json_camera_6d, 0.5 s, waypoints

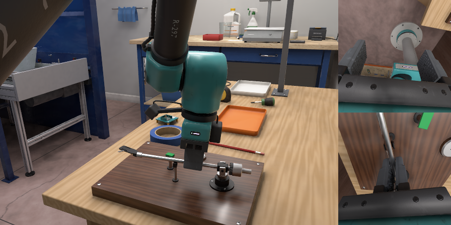R 52 104 597, -7 93 35, 19 -33 92, 8. L -409 -153 623, 2 94 34, 91 12 -41, 94. Camera 374, -2 -94 -34
{"right": {"position": [0.052, 0.104, 0.597], "rotation": [-0.979, -0.131, 0.156, 0.192, -0.332, 0.923], "gripper": 0.008}, "left": {"position": [-0.409, -0.153, 0.623], "rotation": [0.424, -0.313, 0.850, 0.905, 0.122, -0.407], "gripper": 0.094}}

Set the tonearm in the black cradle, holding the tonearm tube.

{"right": {"position": [0.051, 0.109, 0.599], "rotation": [-0.982, -0.031, 0.187, 0.187, -0.334, 0.924], "gripper": 0.006}, "left": {"position": [-0.409, -0.153, 0.623], "rotation": [0.424, -0.313, 0.850, 0.905, 0.122, -0.407], "gripper": 0.094}}
